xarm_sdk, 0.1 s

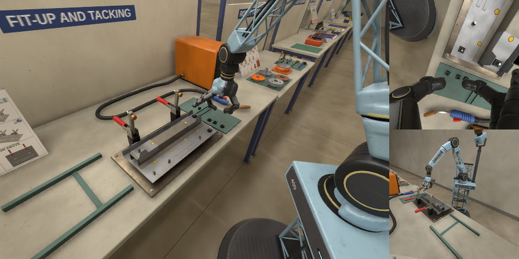R 395 -466 944, 3 -5 -100, 97 -25 4, 32, tips 0 -29 158, 30 124 157, 0 26 160, -30 122 159. Base. Camera 472 284 1433, 4 -77 -64, -99 -10 5
arm.set_servo_cartesian([395.2, -465.5, 944.2, 177.8, 2.2, 75.6])
arm.set_gripper_position(180)
arm.move_thumb(0.0, -29.3, 157.9)
arm.move_index(30.3, 124.3, 157.3)
arm.move_middle(0.0, 26.2, 160.1)
arm.move_ring(-30.3, 122.4, 159.1)
base.move(0.0, 0.0, 0.0)

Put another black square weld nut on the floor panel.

arm.set_servo_cartesian([383.9, -481.1, 938.1, 176.3, 2.5, 56.6])
arm.set_gripper_position(181)
arm.move_thumb(0.0, -29.9, 158.0)
arm.move_index(30.3, 123.6, 157.7)
arm.move_middle(0.0, 26.3, 160.0)
arm.move_ring(-30.3, 125.6, 155.9)
